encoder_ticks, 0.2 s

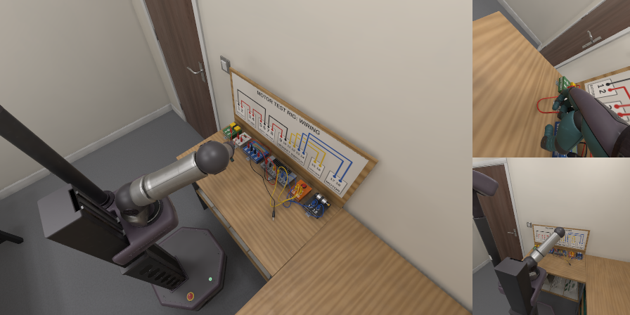R joints 31 62 43 105 -6 2 -89, 552 119 892, 29 -7 -96, 26 97 0, 19, tips 16 24 106, 17 71 107, 6 44 74, -10 40 66, -21 38 59. Torso joints 778. Base. Camera 174 -523 1862, 33 50 -80, 78 -62 -7
2396,2756,2534,3240,1983,2074,1040,19,16,24,106,17,71,107,6,44,74,-10,40,66,-21,38,59,778,0,0,2048

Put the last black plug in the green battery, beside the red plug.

2525,2820,2595,3114,1916,2465,934,19,16,24,106,17,71,108,6,43,74,-10,40,66,-21,39,59,778,0,0,2048
